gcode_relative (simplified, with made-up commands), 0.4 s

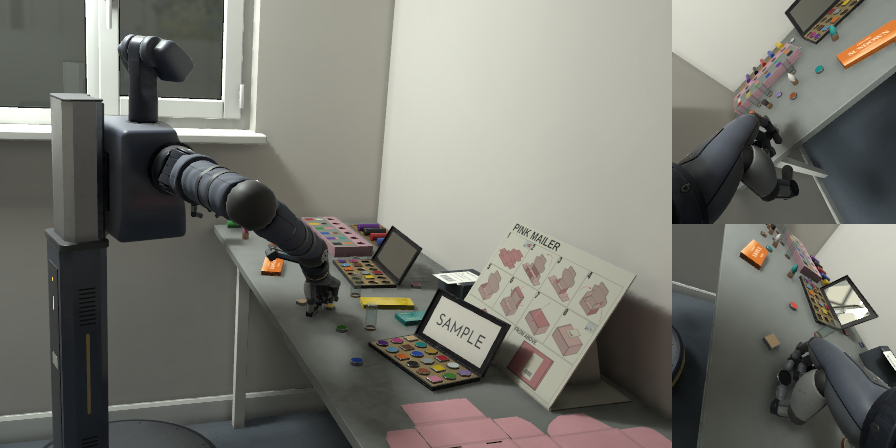R 361 -334 -1, 2 2 -100, 76 65 3, 12, tips 18 27 106, 17 65 108, 6 43 71, -10 41 63, -21 39 57. L 383 322 80, 4 2 -100, -94 34 -3, 22, tips 16 -21 106, 17 -72 108, 6 -43 74, -9 -40 66, -21 -39 59. Base. Camera -599 -1757 659, 56 79 -24, 82 -56 6

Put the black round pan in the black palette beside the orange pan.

T1 G91 G1 X29.1 Y27.4 Z35.4 A0.0 B0.0 C0.0 S10.8
